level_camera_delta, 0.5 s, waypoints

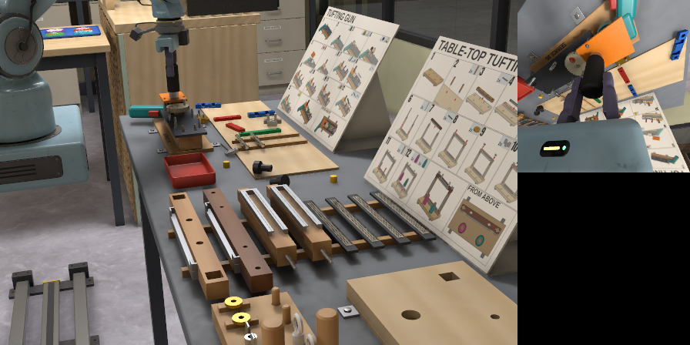R -223 319 1696, 0 100 1, 8 -1 100, 28. Base. Camera 1218, -1 33 94, 100 4 0

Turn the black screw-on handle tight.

R512502490502637501490 B500500500
